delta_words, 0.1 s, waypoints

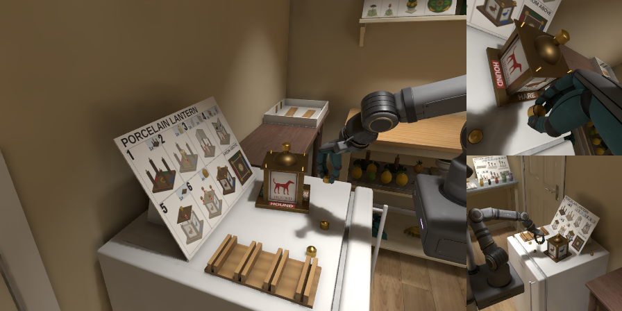R 226 343 643, 0 100 0, -38 0 93, 14, tips 13 25 104, 18 53 105, 3 51 105. Base. Camera 459, -1 40 92, 100 3 0

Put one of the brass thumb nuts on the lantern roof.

R left 31 up 35 away 21 ccw 19 close 14t501509498i499493498m500497499 B500499500
